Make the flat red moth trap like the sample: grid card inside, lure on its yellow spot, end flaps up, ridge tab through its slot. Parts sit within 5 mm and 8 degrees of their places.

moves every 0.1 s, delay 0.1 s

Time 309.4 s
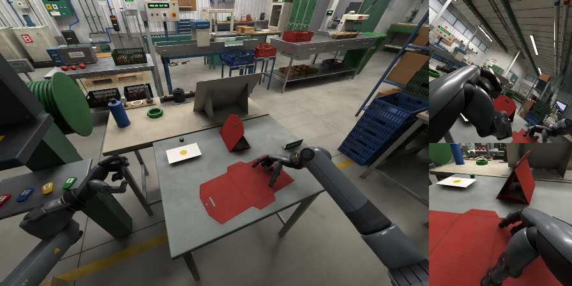C542 R550641353447581474464506593066t516489622i528599625m506544575r487540567e600604255 L432598322598513516510542410023t517481608i526427609m506456575r487460567e389601205

R500487500t501498500i500501500
R500487500i501510498
R500492500i501511497
R500497500i501508498
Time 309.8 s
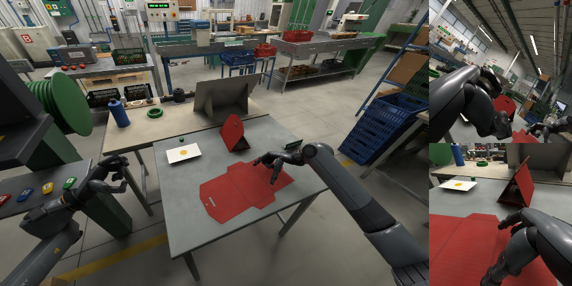C542 R550636353448581474464506593068t517488622i528600625m506544575r487540567e601603255 L432597322598513516510542410023t517481608i526427609m506456575r487460567e389601206

hold
hold
hold
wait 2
R488499505
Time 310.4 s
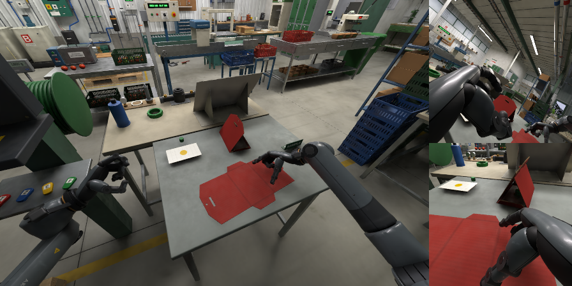C542 R550635353448581474464507593071t517487622i529605624m506544575r487540567e602603255 L432597322598513516510542410023t517481608i526427609m506456575r487460567e389601206

R474498511501501499500
R462498515501501498500
R455497518501501497500
R453496519502502497500
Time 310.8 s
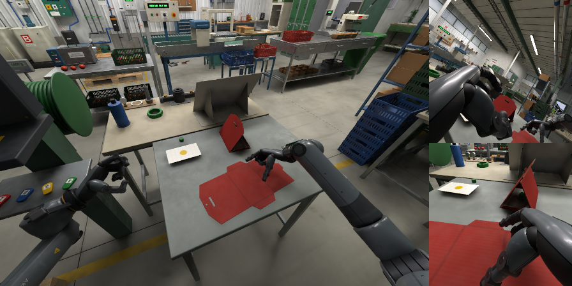C542 R540635357449582475464507593071t517487622i529605624m506544575r487540567e598604261 L432597322598513517510542410023t517481608i526427609m506456575r487460567e389601206

R453496519502502498500
R453497519502502498500
R452497519502502498500
R452497519502502498500
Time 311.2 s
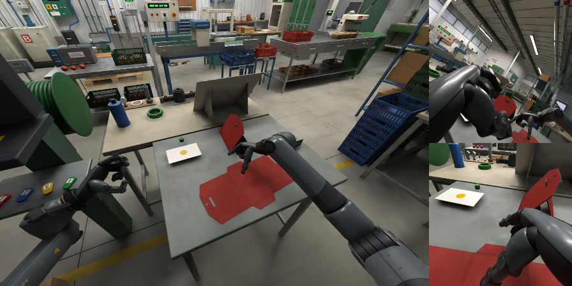C542 R520633366451584478467506594071t517487622i529605624m506544575r487540567e587605272 L432597322598513517510542410023t517481608i526427609m506456575r487460567e389601206

R453497519502501497500
R453496519502501497500
R453496518502502498500
R453497518502502498500
